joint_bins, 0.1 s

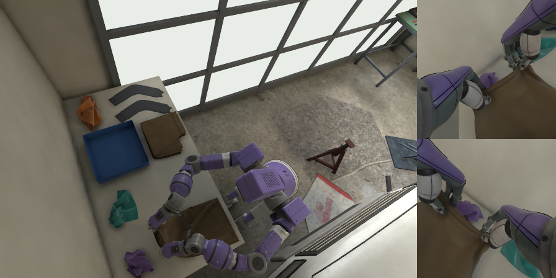R joints 105 32 -48 87 43 -77 37, 702 -147 103, 17 8 -98, 98 6 17, 0, tips 18 47 121, 26 57 125, 3 54 124, -13 51 122. L joints 131 18 -91 74 64 -56 50, 705 -26 101, 14 -11 -98, -95 28 -16, 0, tips 16 -44 122, 16 -61 125, 4 -57 124, -12 -55 121. Torso joints 267. Base. Camera 729 39 1469, -36 -32 -87, -83 54 15

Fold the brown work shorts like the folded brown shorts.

127 131 129 138 126 125 132 0 128 128 128 128 128 128 128 128 128 128 128 128 130 133 128 139 123 126 135 0 128 128 128 128 128 128 128 128 128 128 128 128 128 128 128 128
